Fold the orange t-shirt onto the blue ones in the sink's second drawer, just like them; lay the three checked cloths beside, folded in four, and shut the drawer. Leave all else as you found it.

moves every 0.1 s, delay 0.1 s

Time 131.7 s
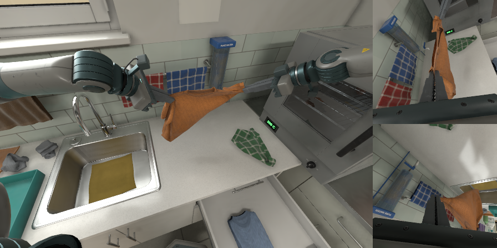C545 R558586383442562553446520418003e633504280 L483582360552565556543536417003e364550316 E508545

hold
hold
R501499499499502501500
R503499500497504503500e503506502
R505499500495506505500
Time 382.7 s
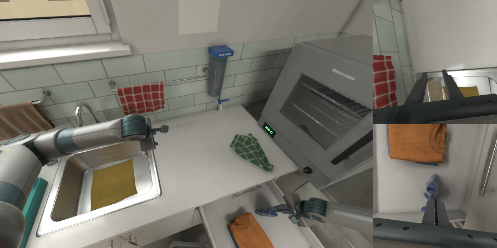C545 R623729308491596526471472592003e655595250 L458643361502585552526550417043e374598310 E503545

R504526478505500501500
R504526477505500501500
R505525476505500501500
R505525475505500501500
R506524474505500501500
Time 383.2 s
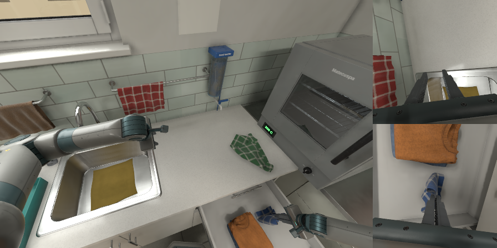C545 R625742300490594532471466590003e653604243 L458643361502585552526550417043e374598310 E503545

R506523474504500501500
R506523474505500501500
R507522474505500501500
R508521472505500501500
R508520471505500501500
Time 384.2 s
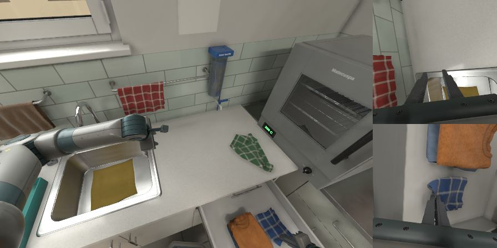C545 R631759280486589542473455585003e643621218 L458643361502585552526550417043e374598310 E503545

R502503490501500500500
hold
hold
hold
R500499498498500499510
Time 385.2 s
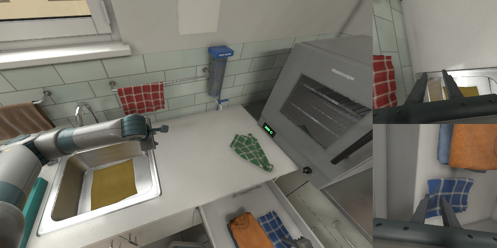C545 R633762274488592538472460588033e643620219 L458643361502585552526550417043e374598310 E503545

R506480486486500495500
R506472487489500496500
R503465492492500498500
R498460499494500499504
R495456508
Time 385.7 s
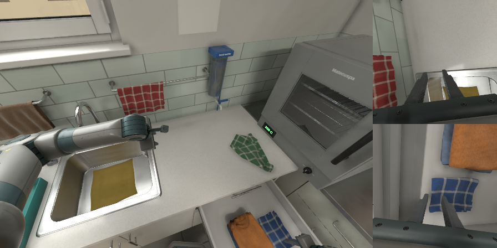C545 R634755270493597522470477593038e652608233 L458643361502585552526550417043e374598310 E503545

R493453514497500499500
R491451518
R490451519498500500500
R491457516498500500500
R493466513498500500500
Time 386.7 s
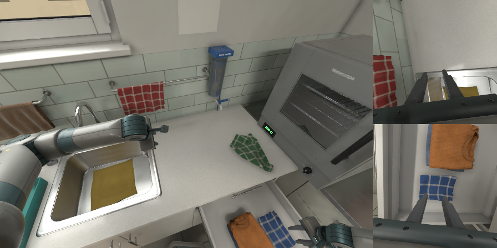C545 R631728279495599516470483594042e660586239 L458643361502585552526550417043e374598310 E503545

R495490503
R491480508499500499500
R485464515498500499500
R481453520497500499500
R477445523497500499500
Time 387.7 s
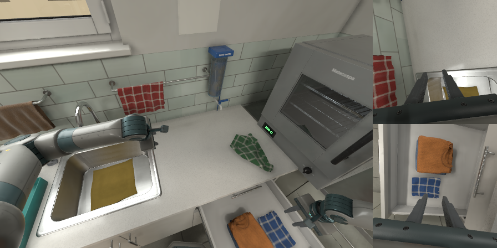C545 R618699292497599511470489595042e663575240 L458643361502585552526550417043e374598310 E503545

R461451527497500501500
R457453527497500501500
R455454527496500501500
R454455528
R453458529497500501500 L498499499
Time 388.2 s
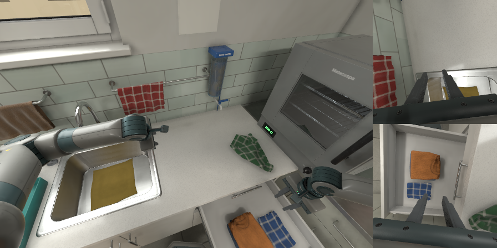C545 R602680303496600506471493595042e662575247 L458643361502585552526550417043e374598310 E503545

R451462529 L496499499
R449466530500500501500 L495498499
R447470532503500501500 L494497499
R445474534505500500500 L492497499
R444477535506500501500 L491496499
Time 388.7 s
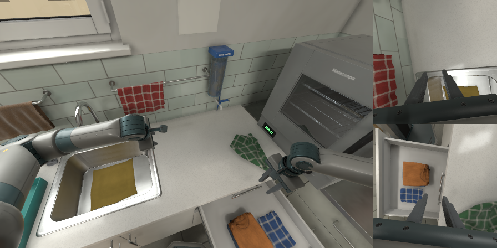C545 R583666315495600506471493595042e656581264 L456643361502585552526550417043e373598309 E503545

R442478535507500501500 L490496499
R442479535507500501500 L490496499
R441480535508500501500 L490496499
R444482534507500501500 L491496499
R459486525
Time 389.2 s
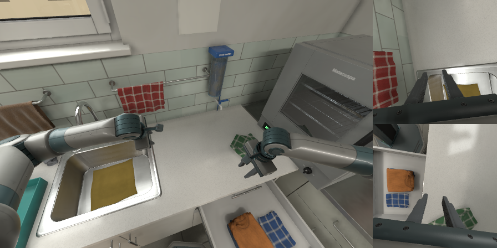C545 R562659328494599514471485594042e644588285 L453642361502585552526550417043e370596307 E503545

hold
R491496504502500500500 L499499498
R498498500
hold
hold
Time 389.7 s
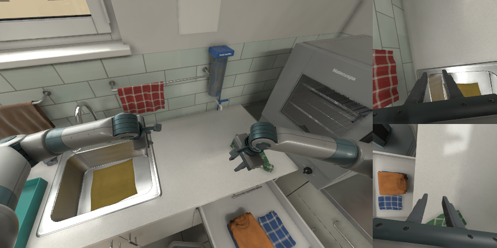C545 R552656334494598518471481594042e636590294 L452641361502585552526550417043e369596306 E503545

hold
hold
L499499499
R501500499 L499499499
hold
hold
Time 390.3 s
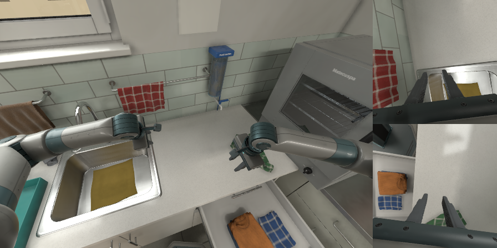C545 R552656334494598518471481594042e637590293 L452641361502585552526550417043e369596306 E503545

hold
R483492510502500500500e486498518 L496497501
R465485522504500501500 L493494502
R451478532507500501500 L489490505501499500500
R446476536508500502500 L486487508502499501500
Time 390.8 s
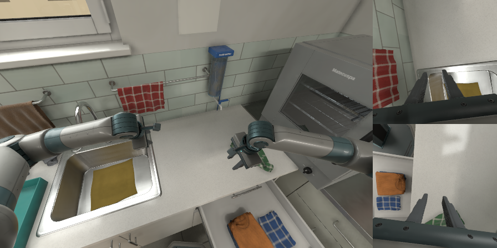C545 R548654337493598520471479593042e633590297 L451640361502585552526550417043e368595306 E503545

R446472538510500502500 L484483511503499502500
R447470538511500503500 L483480513505500502500
R449468538512500503500 L483477515505500502500
R450468538512500504500 L482475516506500502500
R450466539512500504500 L481473518506499503500
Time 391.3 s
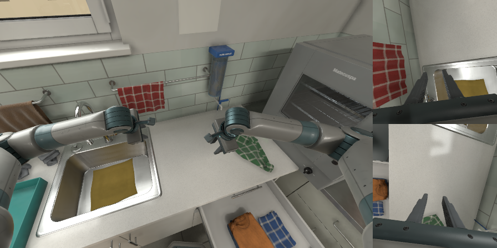C545 R528644352491594532472467590042e617589312 L445634365500583556525554420043e365591304 E503545

R450466540512500504500 L481473518506499503500
R450466540512500504500 L482474519505499503500
R450466540512500504500 L481474519505499502500
R450466539512500504500 L481473519505499502500
R451465539511500503500 L482473518506499502500
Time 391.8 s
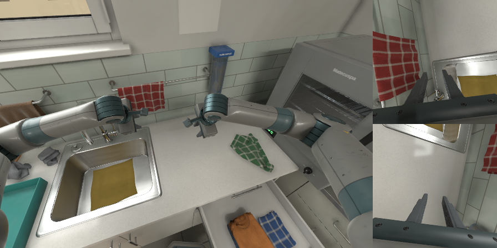C545 R508631368486588546474452584042e600586323 L437624373496579561524560424043e362585303 E503545

R452466540511500503500 L483473520506499503500
R453466541511500503500 L483473522505499503500
R454467542510500503500 L483474525504498503500e501486505
R456467544508500503500 L484474527503497504500e502484508
R457468545506500503500 L484474529502497504500e506485511
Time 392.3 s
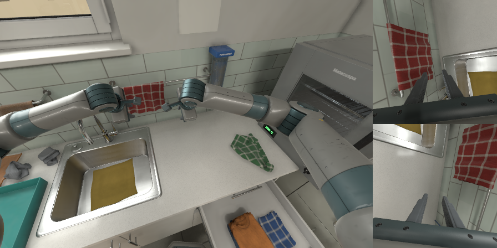C545 R488618384483580558476440576042e582580331 L430614382493574567523566429043e359580302 E503545

R459469546506500502500 L485474531501497505500
R459469546506500502500 L485474532501496505500
R460469547506500502500 L485474533501496505500
R460469547505500502500 L485474533501496504500
R461469546505500502500 L485475532501496504500
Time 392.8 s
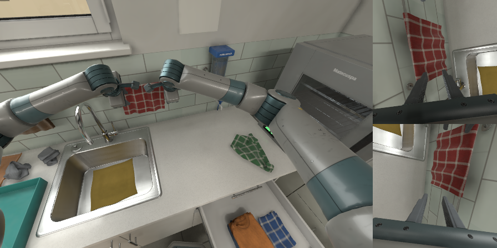C545 R471606402481575563478434571042e564572335 L423605394485573567522569431043e362574307 E503545

R466473539505500502500 L487478528501497504500
R473478531 L490482521501498503500
R484486519 L495487513
L498493505501499501500
L501496501
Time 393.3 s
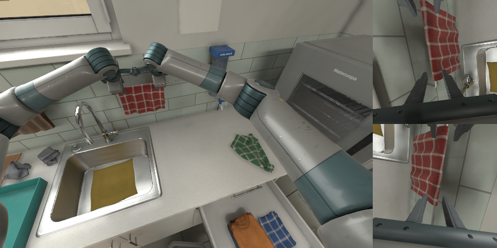C545 R458597417480572567479430568042e547565335 L418597405480572567522570432043e366570311 E503545

hold
hold
hold
hold
hold
R502498498
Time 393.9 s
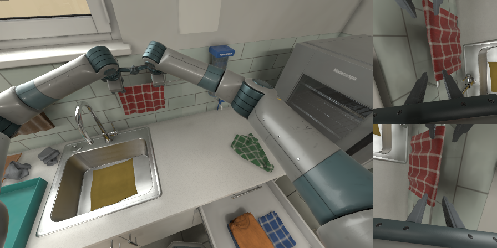C545 R457596418479571567479430568042e546565335 L418597406479571567522570432043e367570312 E503545

R503498497 L502498498
hold
hold
L502498498
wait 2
R500502502 L501502502
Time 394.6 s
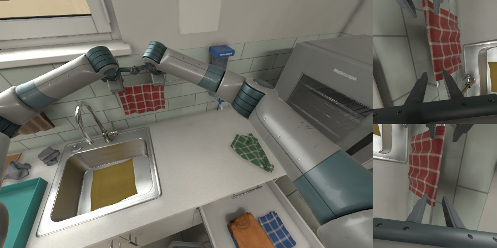C545 R457596418479571567479429568042e547565335 L418596406479571567522570432043e366570312 E503545

R499506505501499500494 L500506505500500501493
R497513511 L499513511
R495518515501499500490 L498518515501500501494
R494521518 L497522518
R494521518500500500493 L496522518501500500493
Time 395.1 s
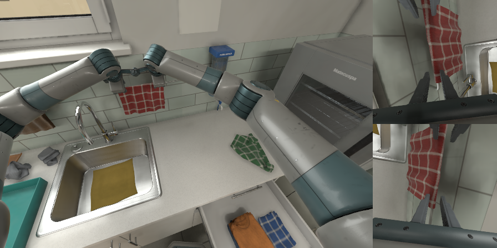C545 R457599421479571568479429567030e544566335 L418599408478571567521570432030e368572312 E503545

R496515514 L497517513
R498507509501500500497 L500511506500501500497
R500501505
R501498502 L502501498
hold
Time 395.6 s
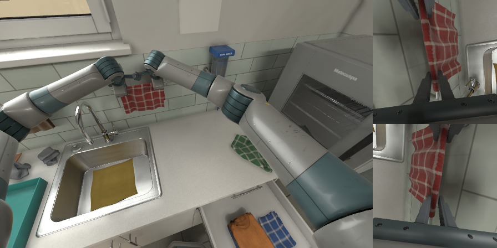C545 R454606427479571568478429567021e539568333 L417607414479571567521571432020e369575312 E503545

hold
hold
L501499499
hold
hold
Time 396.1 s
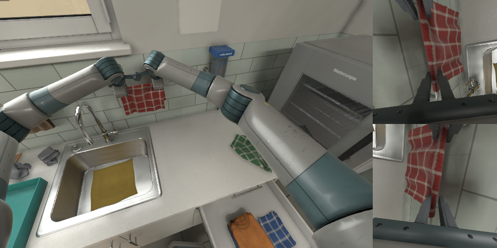C545 R454606427479571568478429567021e539568333 L416607414479571567521571432020e369575313 E503545

hold
hold
hold
hold
hold
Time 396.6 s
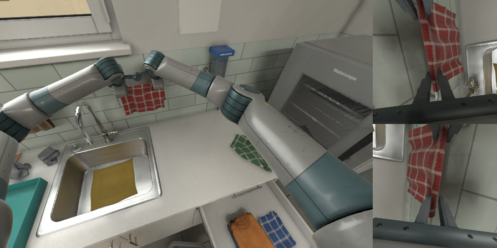C545 R454606427479571568478429567021e539568333 L416607414479571568521571432020e369575313 E503545

hold
hold
hold
hold
hold
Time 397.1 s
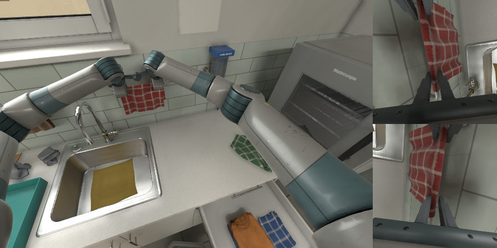C545 R454606427479571568478429567021e539568333 L416607414479571568521571432020e369575313 E503545

hold
hold
hold
hold
hold
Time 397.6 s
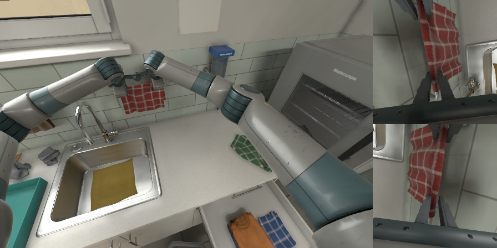C545 R454606427479571568478429567021e539568333 L416607414479571568521571432020e369575313 E503545

R501498498500500501500e498497500 L501499498
R501499497 L501500498
R502500496 L501500498500499500500
R502501495 L502500498
R502502496 L502500498
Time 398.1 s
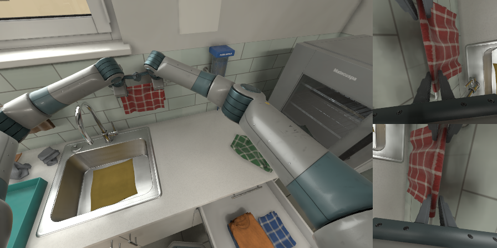C545 R454606427479570568479429567020e539568333 L416607414479571568521571432020e369575312 E503545

R501503498
R501503501 L501501499
R501503502 L501502500500500500497
R500503502 L501502500500500500509
R500503502 L501503500
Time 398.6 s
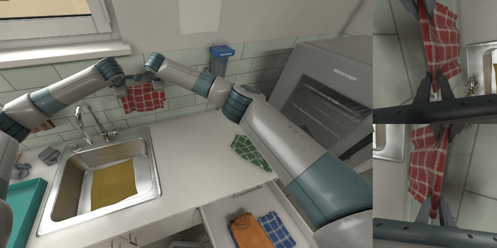C545 R454607427478570568479429567020e539569333 L416607414478571567522571433021e369576313 E503545

R500503502 L501503500
R500502502 L501502500
hold
hold
hold
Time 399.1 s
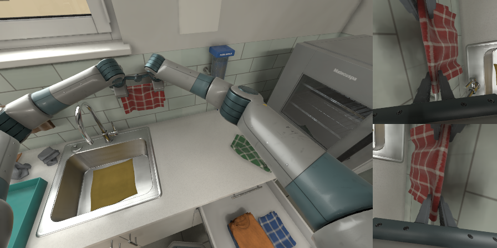C545 R454609428478570568479429567020e538569333 L416608415478570568522571433020e369576313 E503545

hold
hold
hold
hold
R502498498
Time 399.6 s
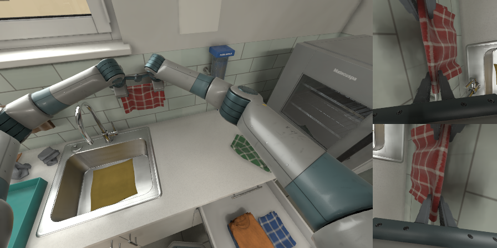C545 R454609429478570568479429567020e538569333 L416608415478570568522571433020e369576313 E503545

hold
hold
hold
hold
hold
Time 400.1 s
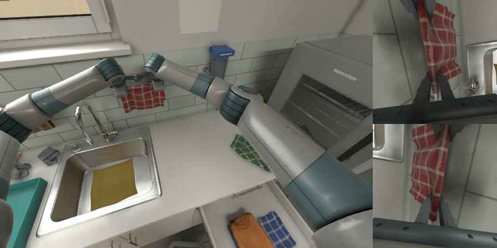C545 R454609429478570568479429567020e538569333 L416608415478570568522571433020e369576313 E503545

hold
hold
hold
hold
hold
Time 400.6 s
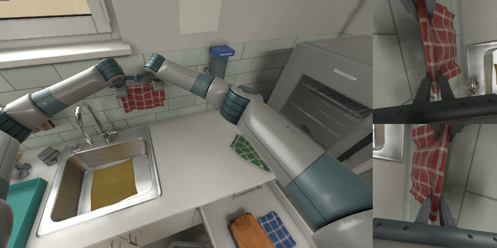C545 R454609429478570568479429567020e538569333 L416608415478570568522571433020e369576313 E503545

hold
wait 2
R501498499
R501496500
R501495501
R501494500499501500500
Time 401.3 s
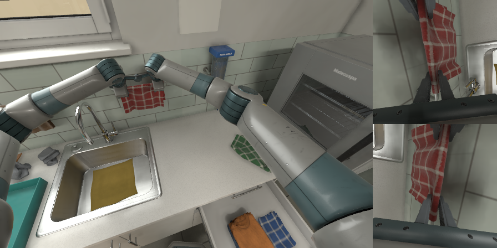C545 R454609429478570568479429567020e538569333 L416608415478570568522571433020e369576313 E503545

R501494498
R502494496
R503492495
R503492494
R503491494
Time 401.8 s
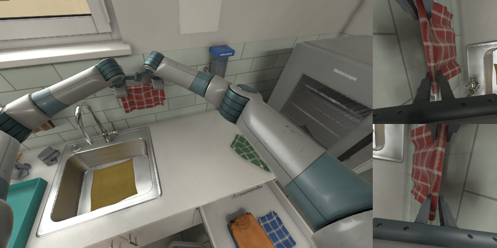C545 R454608429479571567479430568021e537568333 L416608415478570568522571433020e369576313 E503545

R503492494
R502493495
hold
R501496498
hold
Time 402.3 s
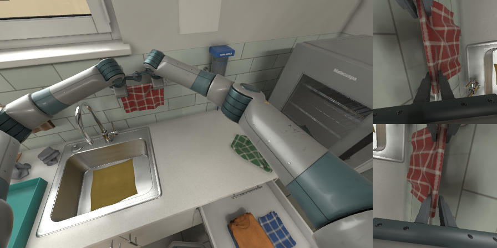C545 R454606427479571567479430568021e539567333 L416608415478570568522571433020e369576313 E503545

hold
hold
hold
hold
R501498498501500501497 L501499499500500500497
R501499497
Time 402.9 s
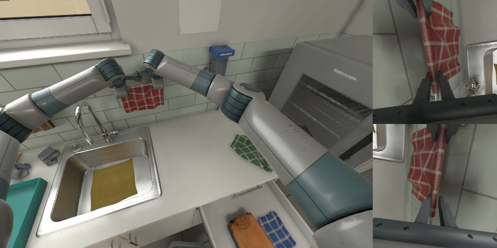C545 R454606427479571567479430568021e539567333 L416608415478570568522571433020e369576313 E503545

R502499497501500501497 L501499499500500500497
L501498500
R501499497500500500497 L501499499500500500497
hold
R501499498500500500497
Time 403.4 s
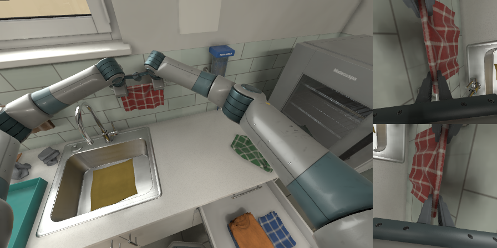C545 R455606426479571567479430568015e540568333 L416608415478570568522571433015e369576313 E503545

hold
hold
hold
hold
hold
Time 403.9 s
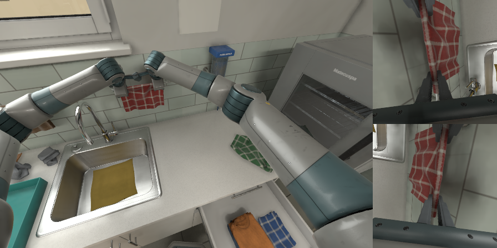C545 R455606426479571567479430568014e539568333 L416608415478570568522571433015e369576313 E503545

hold
hold
hold
R501498497 L502498498
R502497496 L502497497
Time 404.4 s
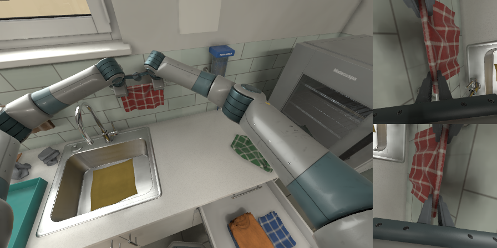C545 R455606426479571567479430568014e539568333 L416608415478570568522571433015e369576313 E503545

R502496495 L502495496
R502495494 L503494494500501500500
R502494494 L503493493
R503493493 L503492493
R503493493 L503492493
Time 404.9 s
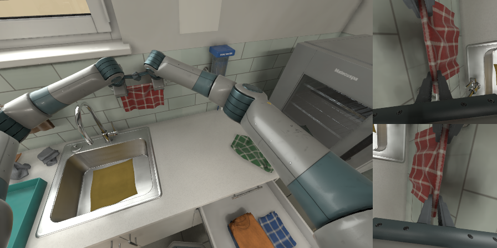C545 R455606425479571567479430568014e541568333 L416607414479571568522571433015e369575312 E503545

R503493493 L503492493
R503494494 L503493493500500501500
R503495495 L503494494
R503495495 L502494494
R503495494 L503494494
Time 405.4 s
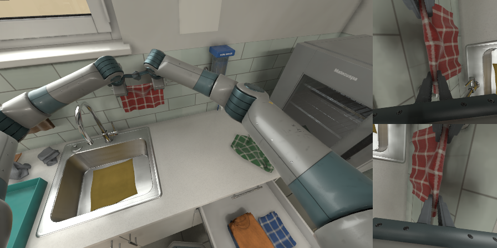C545 R455605424479571567479430568014e542567333 L417605412479571568522571433015e369575312 E503545

R503494494501500501500 L503493494
R503494493 L503493494
R503494494 L503493493500501500500
R503495494 L503493494
R503495494 L502494494
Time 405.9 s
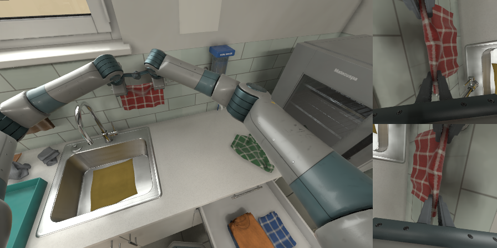C545 R455603423478570568479429567014e543567333 L417604411479571567522571433015e368574312 E503545

R503494494 L502494494
R503495494 L502493493
R503495494 L503493493500500501500
R503495494 L503493494
R503495494 L503493494
